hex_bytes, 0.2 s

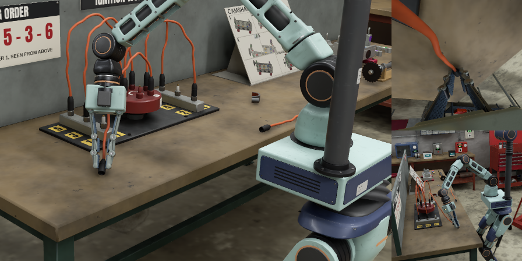R -196 627 1455, 0 90 -44, 100 0 2, 17. Base. Camera 659, 2 35 94, 100 -5 0

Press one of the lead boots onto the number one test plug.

800800800800800800FFF800800800
